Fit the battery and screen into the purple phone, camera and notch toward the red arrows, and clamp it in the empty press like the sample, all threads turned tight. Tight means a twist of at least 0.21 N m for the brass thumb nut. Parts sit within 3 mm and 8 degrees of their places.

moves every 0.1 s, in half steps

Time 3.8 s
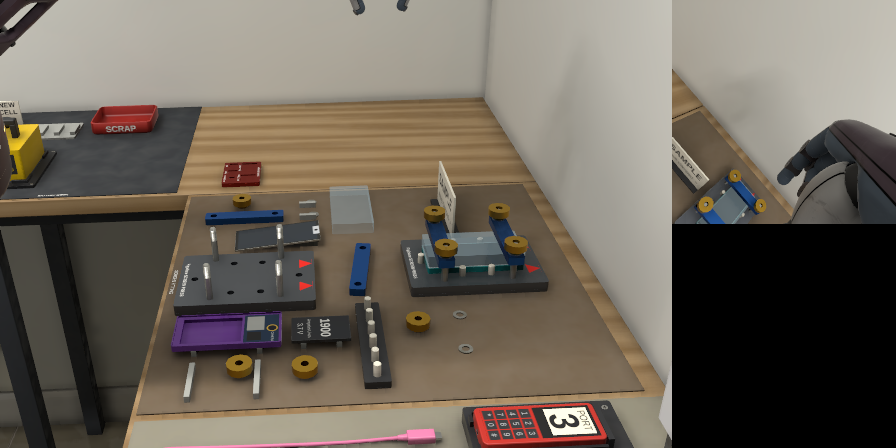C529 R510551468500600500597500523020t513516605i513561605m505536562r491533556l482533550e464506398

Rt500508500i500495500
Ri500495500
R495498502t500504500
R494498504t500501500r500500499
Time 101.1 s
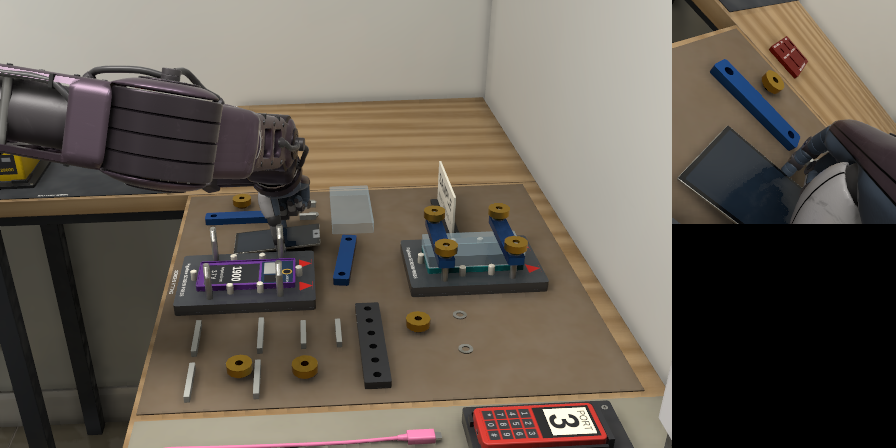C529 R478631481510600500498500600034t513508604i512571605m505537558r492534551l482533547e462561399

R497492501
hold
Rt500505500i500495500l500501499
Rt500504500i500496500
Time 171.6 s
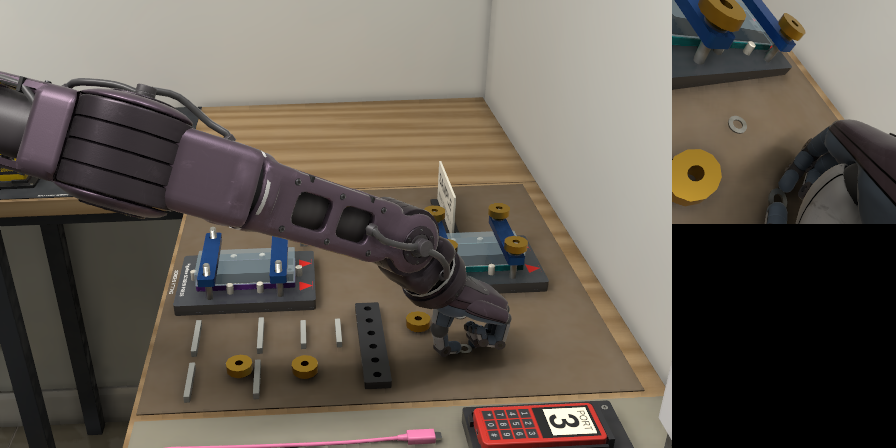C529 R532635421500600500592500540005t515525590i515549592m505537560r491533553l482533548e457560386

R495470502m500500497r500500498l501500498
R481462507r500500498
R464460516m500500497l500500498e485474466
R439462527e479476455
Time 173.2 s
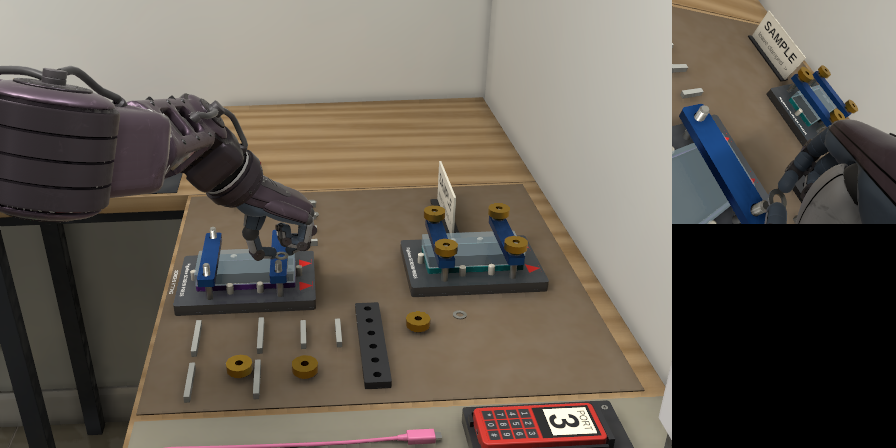C529 R481619444500600500592500539005t515525591i515549592m505537556r492535550l482534545e449552371

R491504505
hold
hold
R495502502500500496500
R493504501501500494500
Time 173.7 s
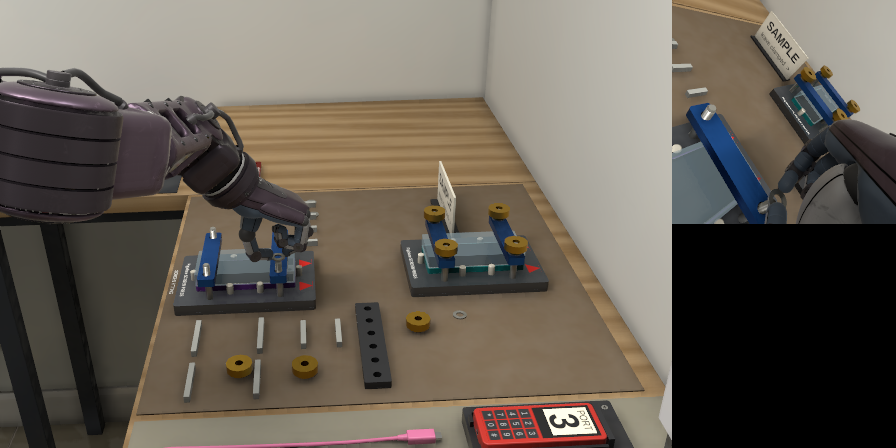C529 R480619444502600500592499539005t515525591i515549592m505537556r492535550l482534545e449553371

R495506502501500494500
R500504500
R502504501
R503504499
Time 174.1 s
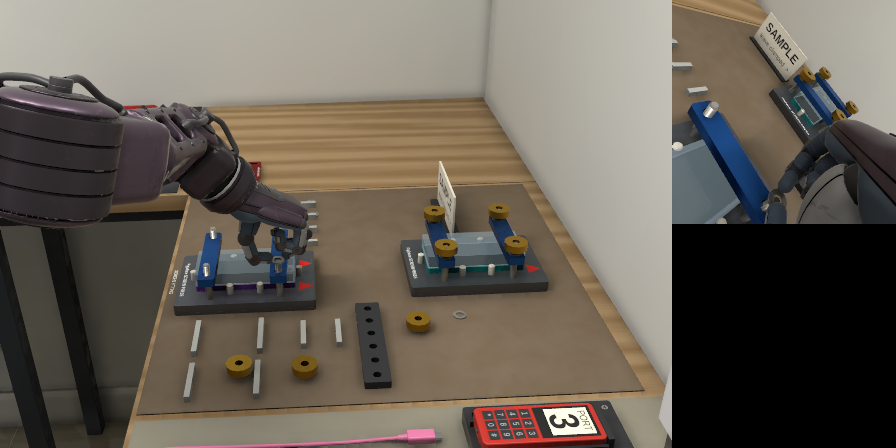C529 R480620444504600500592497539005t515525591i515549592m505537556r492535550l482534545e449554371

R500504500
hold
R496504503
R496506503
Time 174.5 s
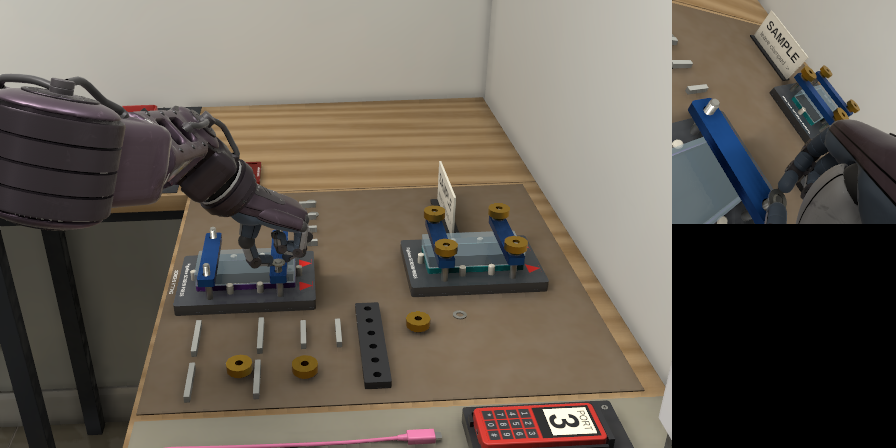C529 R480621444504600500592497539005t515525591i515549592m505537556r492535550l482534545e449554371

hold
hold
hold
R499506502e501498503
R497512501t500503499i501496498e503498504
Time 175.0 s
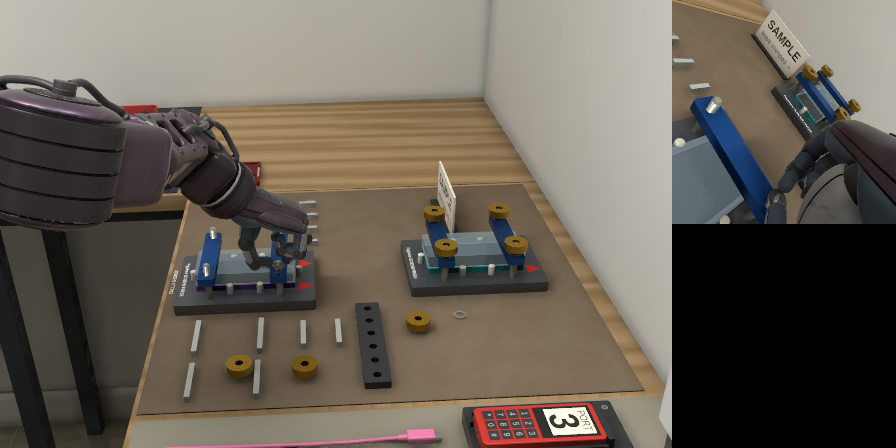C529 R480622444504600500592497539005t515525591i515549592m505537556r492535550l482534545e449554371

Rt500501500i500499499
R497504501t500499500i500501500
Rt500496500i499503500
Rt500494500i499506500
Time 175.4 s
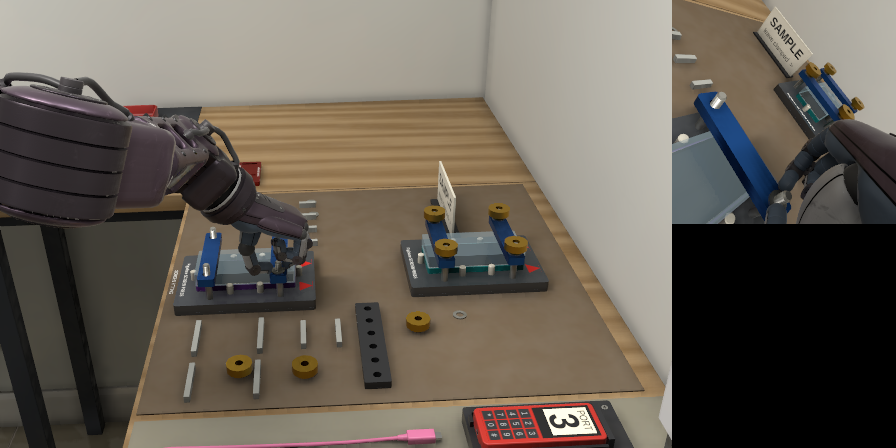C529 R480623444504600500592497539005t515525591i515549592m505537556r492535550l482534545e450554372

Rt500497500i499508500m500500503r500499502l500500501
Ri500505499m500500505r500498503
Rt500501500m500500505r500498503l501498503
R500496500t500499500i500502500r500499502
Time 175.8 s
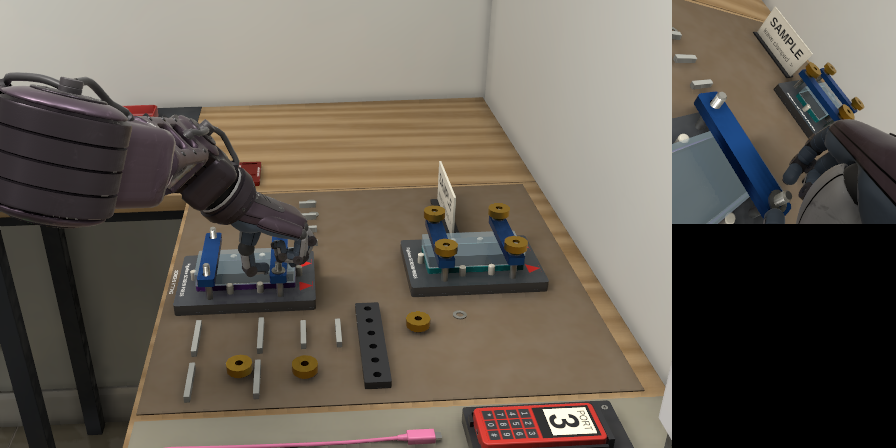C529 R480623444504600500592497539013t515521591i515557592m505537560r492533552l482534546e450554372

R504480502m500500502r500500502l500499503
R513462500500498500500i499502500l500500502
R537454497499492502500
R567456494499486502500r500500501l500500501
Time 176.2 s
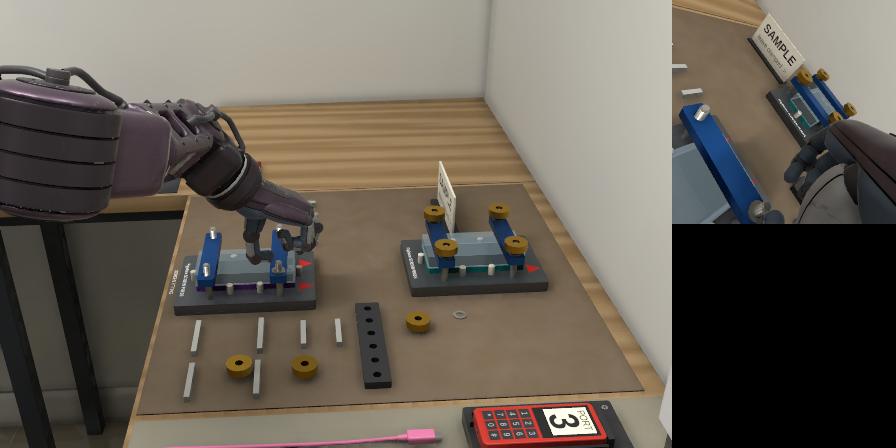C529 R483618443503600500591497541015t514520591i514559592m505537562r492533554l482533549e449552371

R595468491499482502500
R612482488499478502500r500501501
R617496486499478502500e521484532
R617506486500478500500e528490544
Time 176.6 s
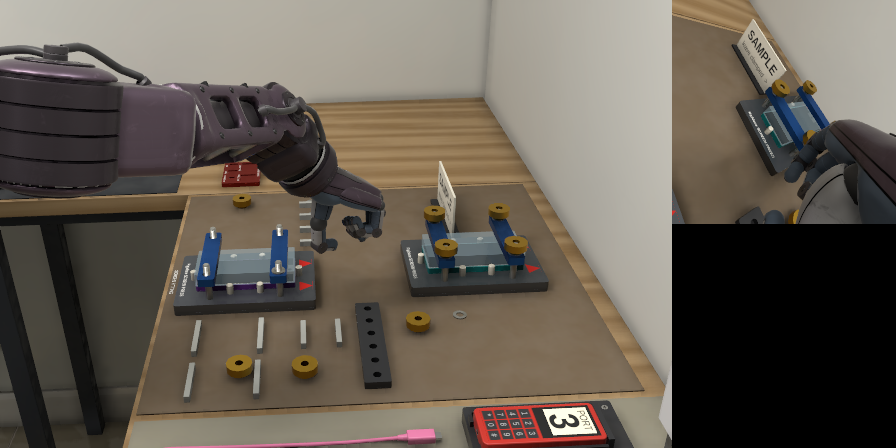C529 R500614441501600500586499551015t515520591i514559592m505537562r492534555l482533550e450549374

R617516486500478500500
R614528487500478500500
R603544488500480500500
R587556492498482499500
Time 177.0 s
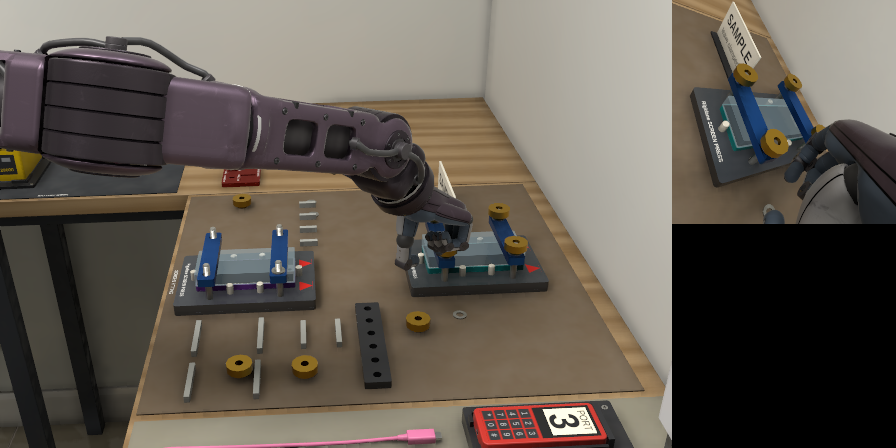C529 R525619438500600500577500564015t515520591i514559592m505537562r492534555l482533550e457552385

R555562495498488499500
R528558497
R507538499
R500516500
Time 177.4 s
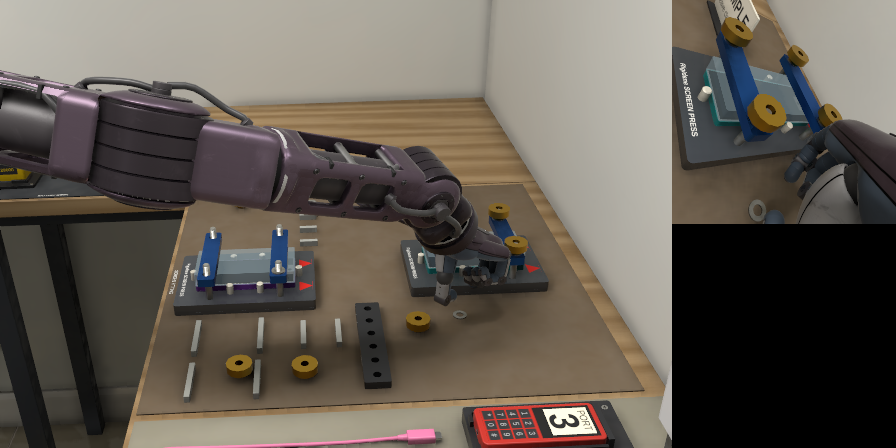C529 R533629437500600500573500568015t515520591i514559592m505537562r492534555l482533550e460563394

hold
R496500500500498500500
hold
R497498501500500500500
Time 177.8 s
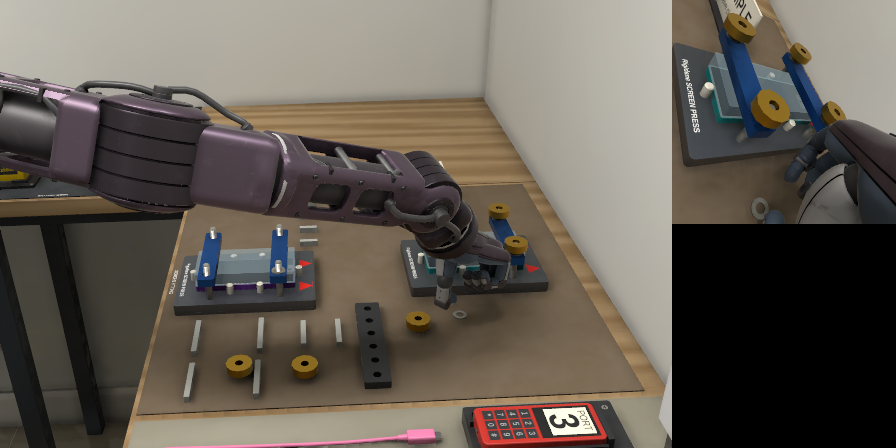C529 R533630437500600500573500569015t515520591i514559592m505537562r492534555l482533550e460563394

R497504501
R496518500
R496528500
R497530501
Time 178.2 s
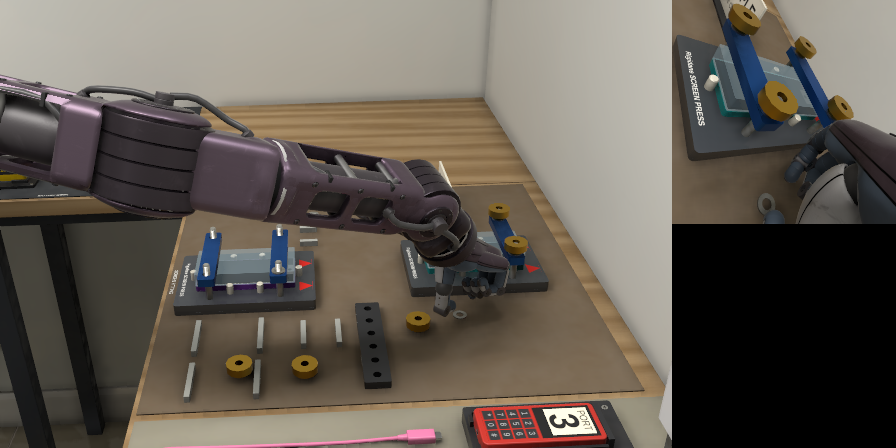C529 R533633437500600500573500568015t515520591i514559592m505537562r492534555l482533550e460565395

R497524501
hold
hold
hold
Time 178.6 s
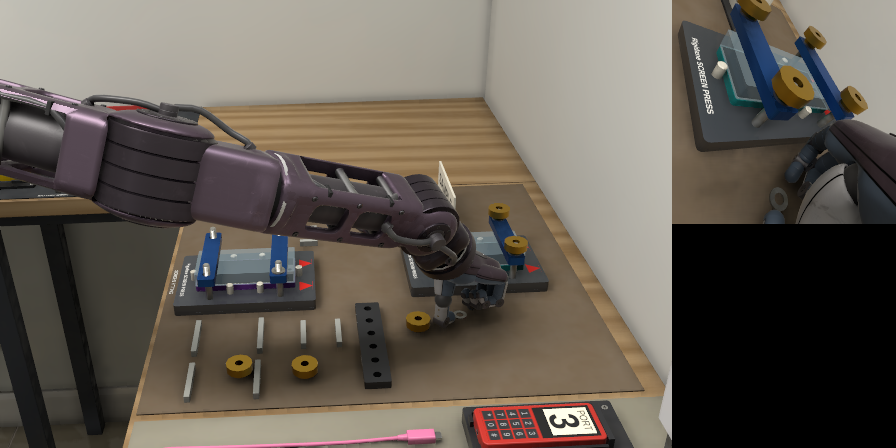C529 R533636437500600500573500568015t515520591i514559591m505537562r492534555l482533550e460568396

Rt500505500i501495500
hold
Ri501495500
Ri500495500
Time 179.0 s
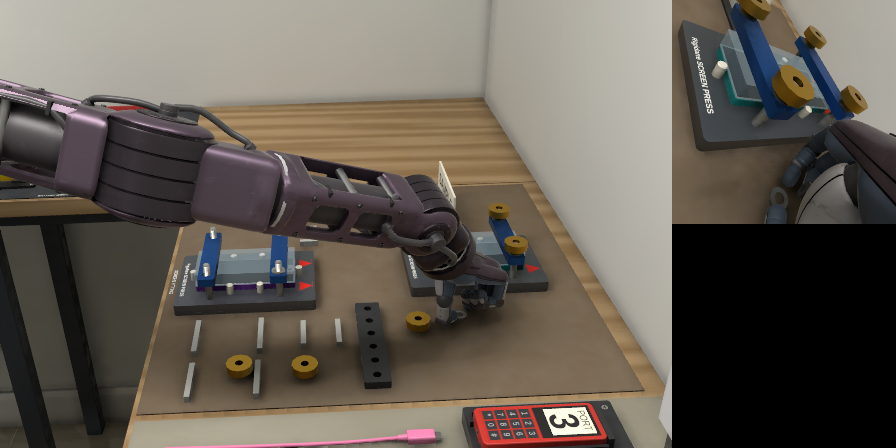C529 R533636437500600500573500568008t515525591i515554591m505537562r492534555l482533550e460568396

Rt500501500i500495500
Rt500501500i500495500
Rt500503500i501495500
Rt500503500i501495500
